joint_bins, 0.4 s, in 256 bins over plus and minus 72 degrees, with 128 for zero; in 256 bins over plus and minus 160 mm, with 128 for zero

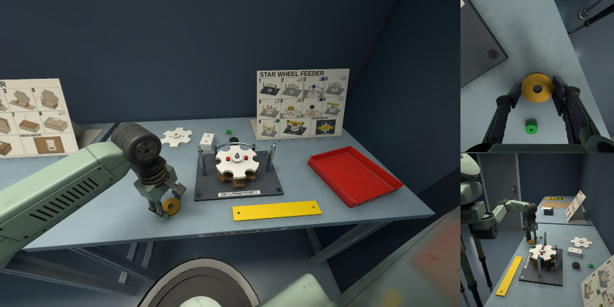R joints -78 101 71 138 69 94 78, 525 33 18, 0 0 -100, -63 78 0, 56. Torso joints 607. Base. Head -25 43. Camera 231 -35 461, 66 -31 -69, -43 -90 0

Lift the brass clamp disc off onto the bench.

128 128 128 128 128 128 128 152 128 128 128 128 128 128
